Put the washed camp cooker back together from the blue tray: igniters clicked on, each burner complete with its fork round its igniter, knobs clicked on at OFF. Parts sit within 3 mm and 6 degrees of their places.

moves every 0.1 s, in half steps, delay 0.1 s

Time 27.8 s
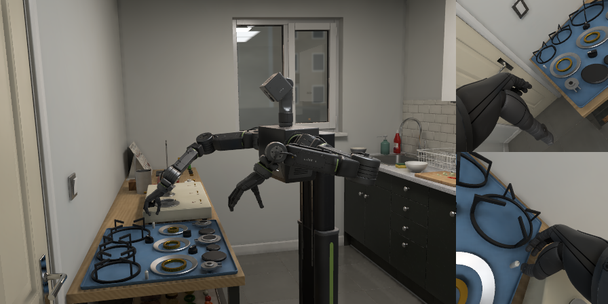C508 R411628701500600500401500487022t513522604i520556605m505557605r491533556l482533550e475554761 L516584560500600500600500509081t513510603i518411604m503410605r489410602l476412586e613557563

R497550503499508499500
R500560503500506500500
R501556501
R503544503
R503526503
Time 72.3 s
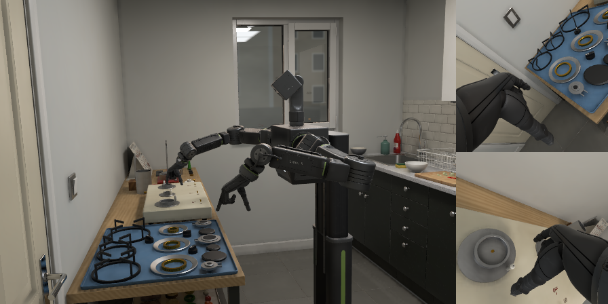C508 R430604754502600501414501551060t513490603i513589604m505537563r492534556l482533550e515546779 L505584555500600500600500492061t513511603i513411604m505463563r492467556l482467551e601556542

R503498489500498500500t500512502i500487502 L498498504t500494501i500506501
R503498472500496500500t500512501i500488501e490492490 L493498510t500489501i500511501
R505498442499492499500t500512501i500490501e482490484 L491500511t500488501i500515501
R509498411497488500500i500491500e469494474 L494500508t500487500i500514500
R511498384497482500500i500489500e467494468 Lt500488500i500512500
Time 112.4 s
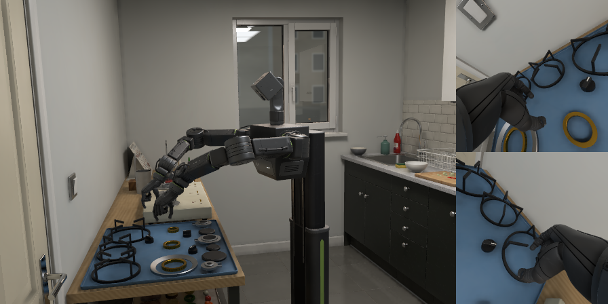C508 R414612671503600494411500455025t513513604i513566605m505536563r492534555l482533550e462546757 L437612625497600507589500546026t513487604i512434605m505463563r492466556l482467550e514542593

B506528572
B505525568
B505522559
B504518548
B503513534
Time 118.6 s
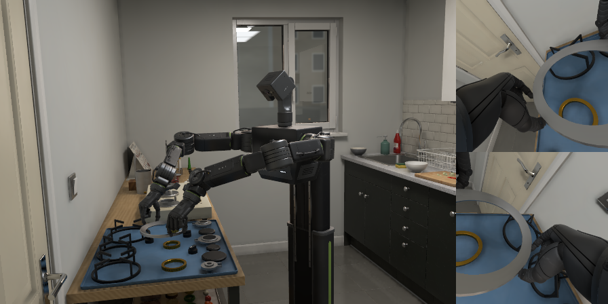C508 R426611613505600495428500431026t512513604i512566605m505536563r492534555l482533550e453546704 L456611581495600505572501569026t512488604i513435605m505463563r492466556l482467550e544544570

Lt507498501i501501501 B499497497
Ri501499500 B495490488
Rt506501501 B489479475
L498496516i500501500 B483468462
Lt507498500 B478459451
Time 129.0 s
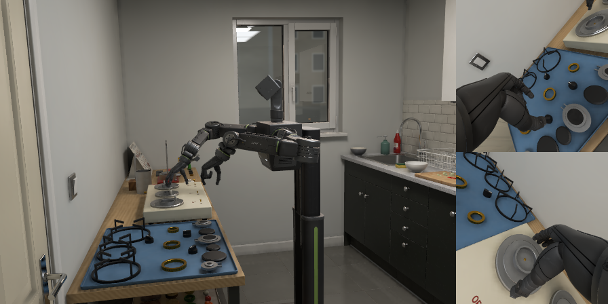C508 R437604742501600495414499448081t513488602i517591604m504591604r490592601l476589585e481542826 L485581641499600501600501493026t513487604i512434605m505463563r492466556l482467550e579548618

R590512397501454501500 L517500481
R594518396501454501500e480508427 L514500486
R594526396501454501500e482512420 L513500488e508512503
R591536399501454501500e485518418 L513502488499502499500
R585552404501456501500e488532412 L513504488
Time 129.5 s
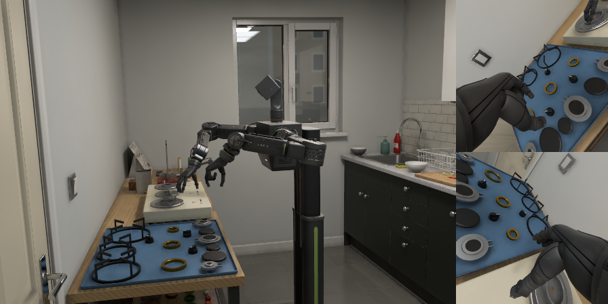C508 R455606721501600497435498424081t513488602i517591604m504591604r490592601l476589585e477542812 L488581635500600500600500492026t513487604i512434605m505463563r492466556l482467550e584550618

R577568412501460501500e493544415 L512506489e504502502
R565580429501466501500e497552425 L510506493e510504502
R546586450500472503500e501552441 L507506496
R530578471499478501500e504550460 L506504500
R516562488500484500500 L504504502
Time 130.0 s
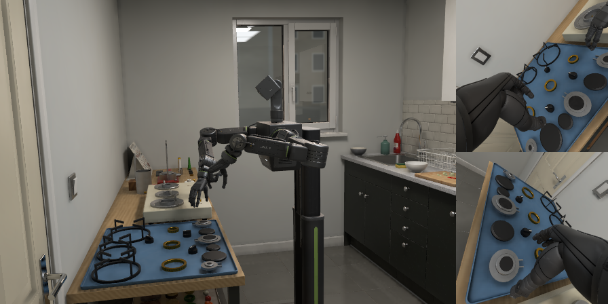C508 R470620703500600499458499409081t513488602i517591604m504591604r490592601l476589585e476550796 L490583633500600500600500491026t513487604i512434605m505463563r492466556l482467550e586552619

R510542496
hold
hold
hold
hold
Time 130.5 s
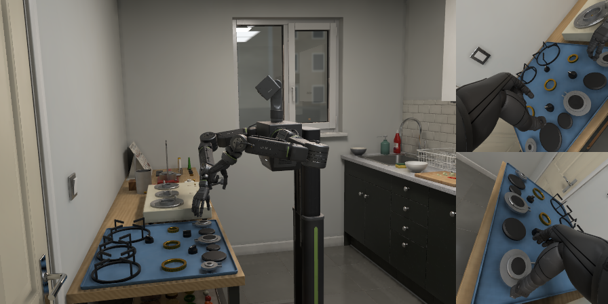C508 R472629701500600499464500407081t513488602i517591604m504591604r490592601l476589585e476556793 L491583633500600500600500491026t513487604i512434605m505463563r492466556l482467550e586552619

hold
hold
R501500504 L501498504
R500498506
L501498504
L501498504
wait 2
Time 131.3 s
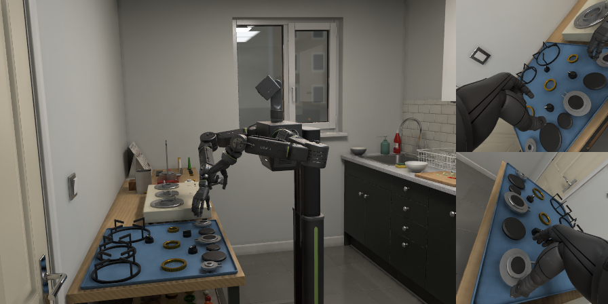C508 R471629702500600499464499407081t513488602i517591604m504591604r490592601l476589585e476556793 L490583633500600500600500491026t513487604i512434605m505463563r492466556l482467550e586552619

R501514504499500501500
R503532506
R503552506
R503564503
R503560503
R503548503
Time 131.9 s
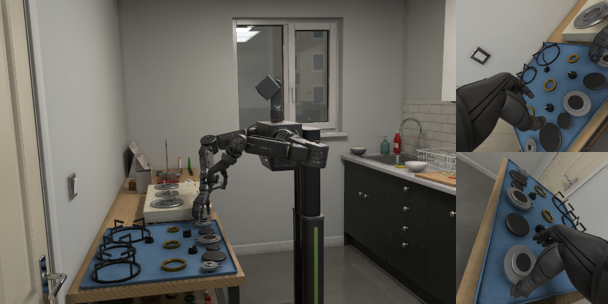C508 R471636702500600499464499407081t513488602i517591604m504591604r490592601l476589585e477561793 L490583633500600500600500491026t513487604i512434605m505463563r492466556l482467550e586552619

R503528503
hold
hold
Rt500501501i500496501m500497501r500497501l500497502
Rt500503502i500494502m500495501r500495501l500495503
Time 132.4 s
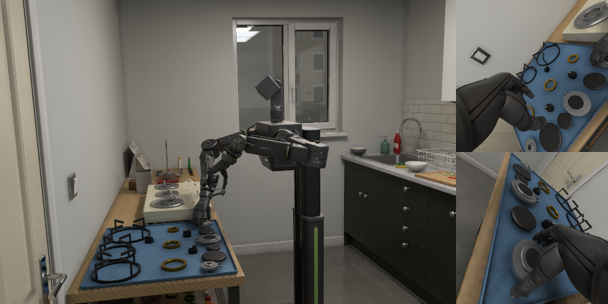C508 R472642702500600499464499407081t513488602i517591604m504591604r490592601l476589585e478566792 L490583633500600500600500491026t513487604i512434605m505463563r492466556l482467550e586552619

Rt500504502r500495501
Rt500504501i500496500m500495500r500495500l501496502
Rt500503501i500495500m500495500r500496500l501496502
Rt500505501i500495500m500495500r500496500
Ri500495500m500495500r500496500l500498501
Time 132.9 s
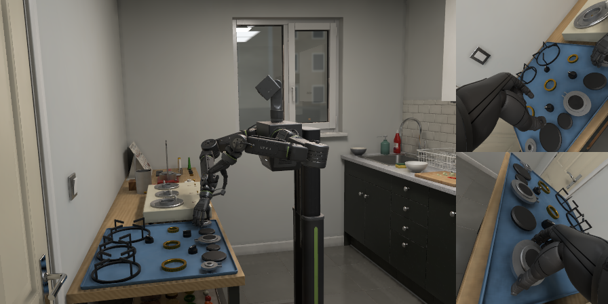C508 R472642702500600499464499407079t513492604i517583605m504585605r490585602l477583588e478566792 L490583633500600500600500491026t513487604i512434605m505463563r492466556l482467550e586552619

Ri500499500m500495500r500496500l500497502
Rt500504501i500497500m500499500r500494500l500496502
Rt500514502i500494501m500498500
Rt500524502i500489501m500495500
Rt500525502i500488501m500494500r500497500
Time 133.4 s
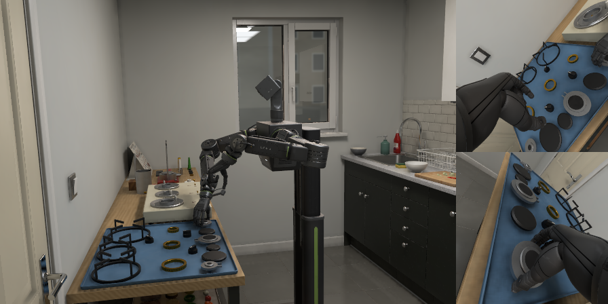C508 R472642702500600499464499407073t513495605i518580605m504582605r490578602l477578591e478566792 L490583633500600500600500491026t513487604i512434605m505463563r492466556l482467550e586552619

Ri500487501m500492500l500499501
Rt499523501r500496500
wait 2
R501480501
R500456503e492462500
R495422513501506501500
R490396527501512501500
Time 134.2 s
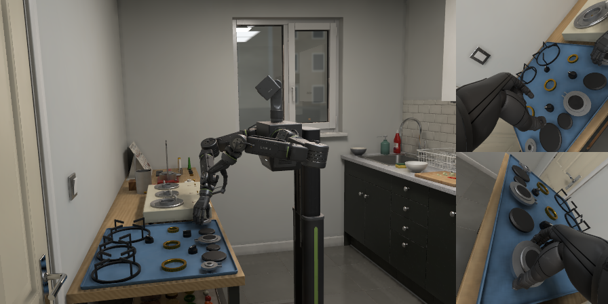C508 R471639702500600499464499407071t513497605i518579605m503582605r489579602l477576591e478564793 L490583633500600500600500491026t513487604i512434605m505463563r492466556l482467550e586552619

R479386553500518500500
R469392577500522500500
R456410601500526500500e502434595
R448428616500528500500
R444446626500530500500
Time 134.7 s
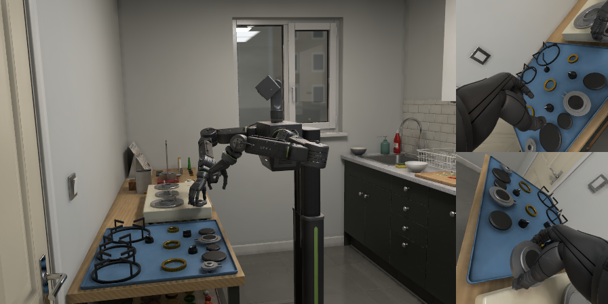C508 R465618715499600499451499413071t513497605i518579605m503582605r489579602l477576591e476550805 L490583633500600500600500491026t513487604i512434605m505463563r492466556l482467550e586552619

R441460632500532500500
R439472633500534500500e535478608 L503498503
R438480635501534499500e539482601
R439488636501534499500e542486593 Le494500500
R438492637501536499500t498523501i498487500r501495500e546492589
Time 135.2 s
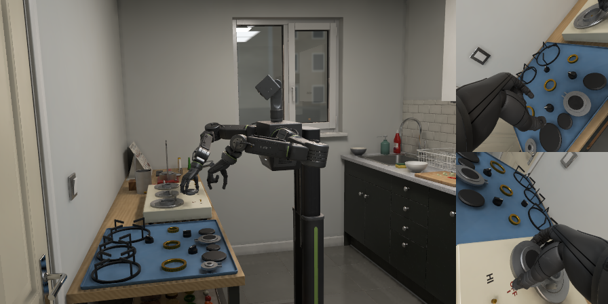C508 R453611741499600499433499426071t513497605i518579605m503582605r489579602l477576591e482544828 L490583633501600500600499491026t513487604i512434605m505463563r492466556l482467550e586551619

R438496637500536500500e547496577
R438496637500538500500e548496573
R439498636501538501500
R439496636501538501500
R439498636501536501500
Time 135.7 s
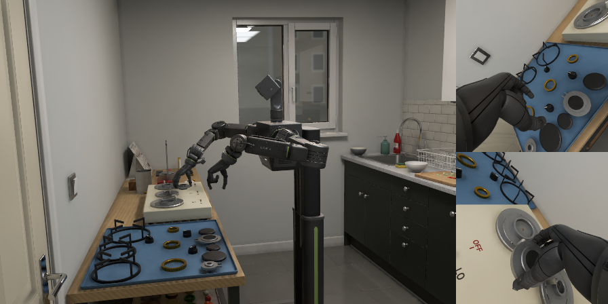C508 R439611769499600499416499446071t512497605i517579605m503582605r489579602l477576591e492543844 L490583633500600500600500491026t513487604i512434605m505463563r492466556l482467550e586552619

R438498635500536500500
R438498635500536500500e532502533
R438498635501536501500e529498527
R441496635501534501500e524496522
R441496635501534501500
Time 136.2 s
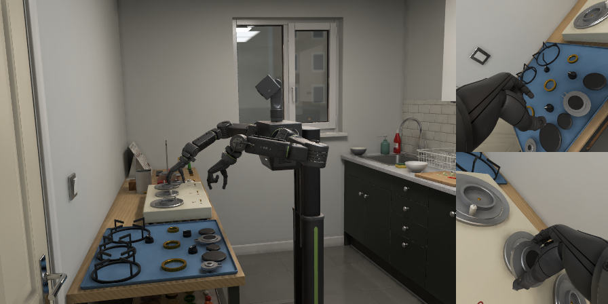C508 R426611796499600499405499469071t512497605i517579605m503582605r489579602l477576591e500544853 L490583633500600500600500491026t513487604i512434605m505463563r492466556l482467550e586552619

R439496633501532501500
R438496635501530501500
R439498633501528501500
R441498629501526501500
R447500618501522501500e483508486
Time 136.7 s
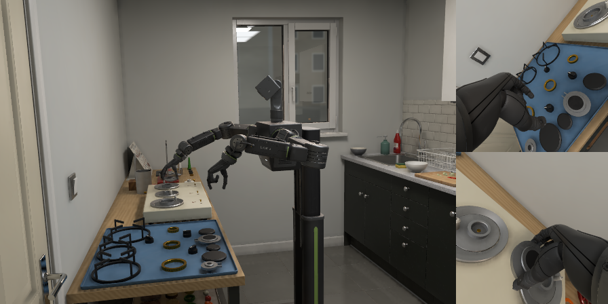C508 R413611823499600500401499490071t512497605i517579605m503582605r489579602l477576591e503545856 L490583633500600500600500491026t513487604i512434605m505463563r492466556l482467550e586552619

R453500601501518501500e481508483
R466508574501514501500e479508481
R478512549501510501500
R488510525
R497506511
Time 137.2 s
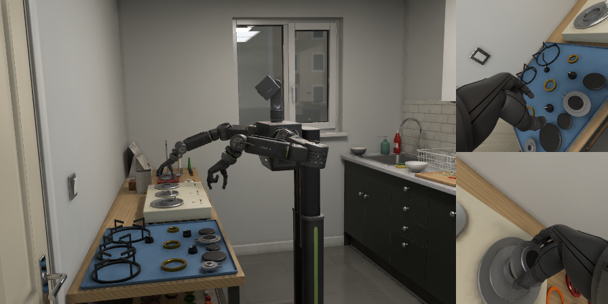C508 R405612841499600500400499501071t512497605i517579605m503582605r489579602l477576591e500547854 L490583633500600500600500491026t513487604i512434605m505463563r492466556l482467550e586552619

hold
hold
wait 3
R503496497
hold
R503496497
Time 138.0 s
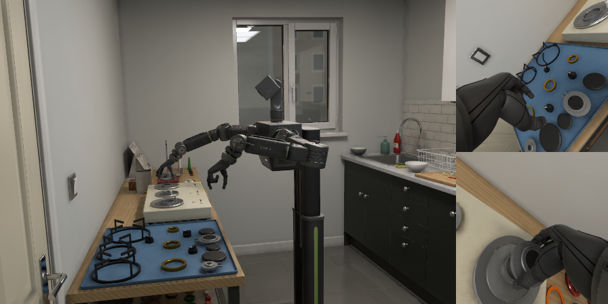C508 R404613842498600500400498502071t512497605i517579605m503582605r489579602l477576591e499547853 L490583633500600500600499491026t513487604i512434605m505463563r492466556l482467550e586552619

R503498497t499522501m501492500
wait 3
R503498500
R506500500
R506504500497500500500
R506508500
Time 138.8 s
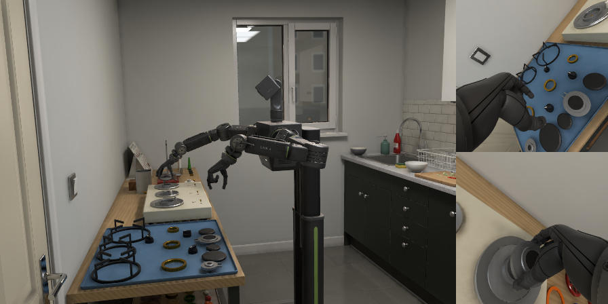C508 R404613841498600500400498502071t512496605i517579605m503581605r489578602l477576591e499547853 L490583633500600500600499491026t513487604i512434605m505463563r492466556l482467550e586552619

R504510499
R503512500
R503512500
R503512500
R503512500
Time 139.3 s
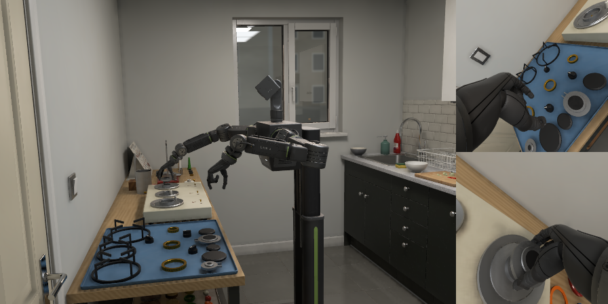C508 R405616841499600499400499502071t512496605i517579605m503581605r489578602l477576591e499548853 L490583633500600500600500491026t513487604i512434605m505463563r492466556l482467550e586552619

R503512500
R503512500
R501512499
R501512499
R501512499
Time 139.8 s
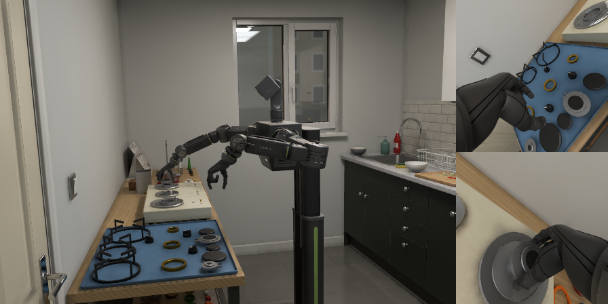C508 R405619841499600499400499502071t512496605i517579605m503581605r489578602l477576591e499550852 L490583633500600500600500491026t513487604i512434605m505463563r492466556l482467550e586552619

R503512500500502500500
R503512500
R503512500
R503512500
R503512500
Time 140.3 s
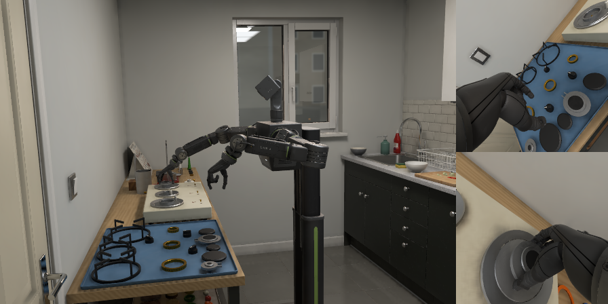C508 R405622841499600499400499502071t512496605i517579605m503581605r489578602l477576591e498551852 L490583633500600500600500491026t513487604i512434605m505463563r492466556l482467550e586552619

hold
hold
Rt501522501r501495501
hold
hold
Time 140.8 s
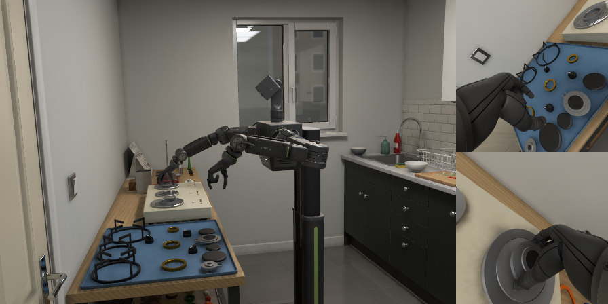C508 R405623841498600499400498502071t512496605i517579605m503581605r490578602l477576591e498552851 L491583633500600500600500491026t513487604i512434605m505463563r492466556l482467550e586552619

R503500500t500511502i500494501m500496501r500498500
R503498500t499500500i500501500m500501500r500500499
Rt499499500r500501500l500501500
R503498500t499499500i500502500m500502500r500502500l500502499
Rt500499500i500502500m500502500r500503500l500503499
R503496500t500499500i500503500m500503500r500503500l500503499
R503490500t500493497i500510498m500508499r500510499l500509496
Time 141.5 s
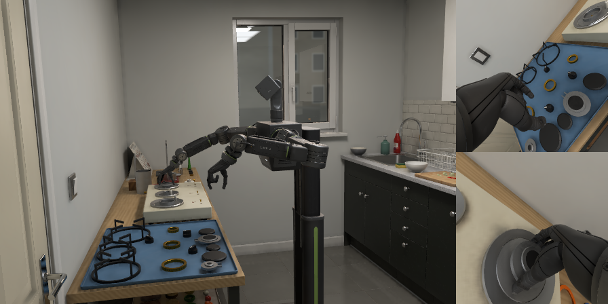C508 R405623841499600499400499502077t512493604i517582605m503583605r489581602l477578591e498552851 L490583633500600500600499491026t513487604i512434605m505463563r492466556l482467550e586552619

R503480500t500493497l500510495
R503462500500498500500t500496498r500508499
R506444497500494500500t500499500l500505497
R519436485500482500500t501495498i500506497m500506497r500507497l500506496e519472520
R535438472500468500500t501490494i500511493m500512493r500510494l500510493
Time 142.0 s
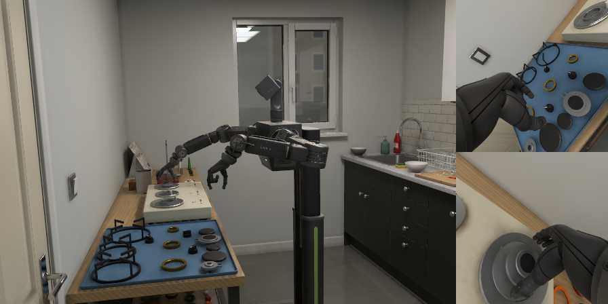C508 R405617841499600499400499501081t512487602i517591603m503591604r489591601l477589585e499550853 L490583633500600500600499491026t513487604i512434605m505463563r492466556l482467550e586552619

R549454461500458500500t499486491i500515489m500514491r500513492l499512490
R556472454501452499500t499487490i500513490m500513490r500514490l498512488
R559484452503450500500t500492493
R556492452503450500500t501496496r500505496l499504496
R556498454500450500500m500502499l499502497
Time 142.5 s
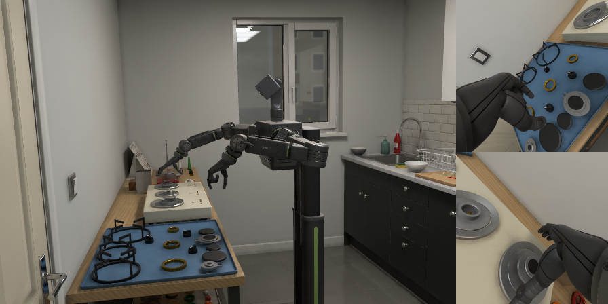C508 R414609833499600500404499471081t512471591i517608591m503608592r489609590l475603573e506546859 L491583633500600500600499491026t513487604i512434605m505463563r492466556l482467550e586552619

R553500457500450500500
R552500459500450500500
R549500459501450499500
R547500460501450499500l500500501
R547498460501450499500
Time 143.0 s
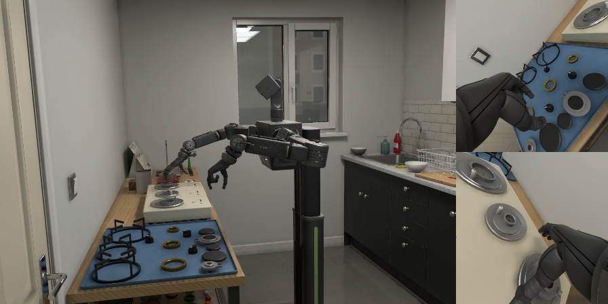C508 R425609824498600501420499440081t513470590i517609591m503609592r489609589l474604571e511547862 L490583633500600500600499491026t513487604i512434605m505463563r492466556l482467550e586552619

R549498461501450499500
R547498463501450499500l501500500
R546500464501450499500l500500499
R545500463500452500500
R545500463501452499500e494498497
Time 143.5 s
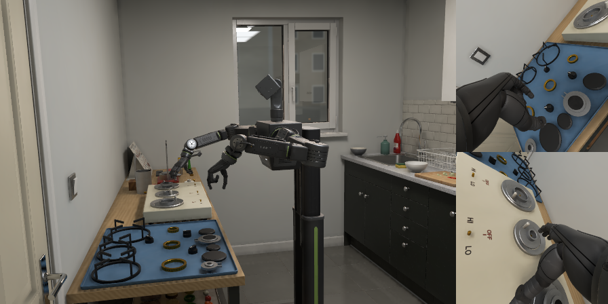C508 R434609816498600502446501416081t513470590i517609591m503609592r489609589l475604572e512548863 L490583633500600500600500491026t513487604i512434605m505463563r492466556l482467550e586552619

R545498463501452499500e490496496
R546498464501450499500
R547498463501450499500
R546498461501450499500
R547498460501452499500
